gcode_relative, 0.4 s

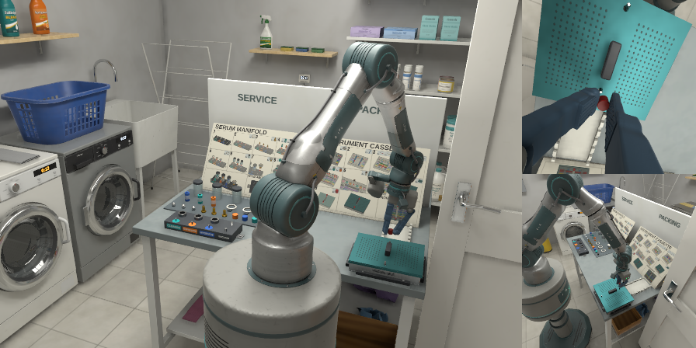R 517 58 92, -6 8 -99, -57 81 10, 15. Base. Camera -563 -736 786, 54 76 -37, 82 -58 2

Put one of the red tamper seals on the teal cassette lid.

G91 G1 X-0.1 Y-2.7 Z-26.4 A0.0 B0.2 C-0.5 S12.2
